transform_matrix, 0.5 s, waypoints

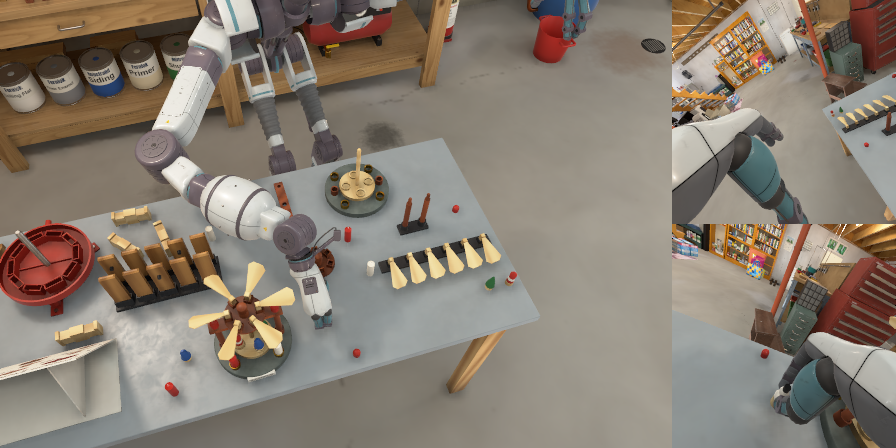R 971 -277 46, 11 12 -99, 96 -28 8, 3, tips 21 40 153, 24 71 155, 8 54 87. L 642 510 494, 0 0 -100, -100 0 0, 119, tips 21 14 152, 30 -130 154, 6 -130 154. Base. Camera 1475 -479 1299, -50 23 -83, 42 91 0
right matrix: 0.264 0.958 0.113 0.971 0.954 -0.277 0.117 -0.277 0.144 0.077 -0.987 0.046; gripper: 0.003; thumb: 0.021 0.040 0.153; index: 0.024 0.071 0.155; middle: 0.008 0.054 0.087
left matrix: 0.001 -1.000 -0.001 0.642 -1.000 -0.001 0.000 0.510 0.000 0.001 -1.000 0.494; gripper: 0.119; thumb: 0.021 0.014 0.152; index: 0.030 -0.130 0.154; middle: 0.006 -0.130 0.154
base: 0.000 0.000 0.000

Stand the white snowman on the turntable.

right matrix: 0.072 0.993 0.090 0.917 0.987 -0.083 0.136 -0.233 0.143 0.079 -0.987 0.084; gripper: 0.000; thumb: 0.022 0.048 0.151; index: 0.025 0.064 0.152; middle: 0.009 0.054 0.081
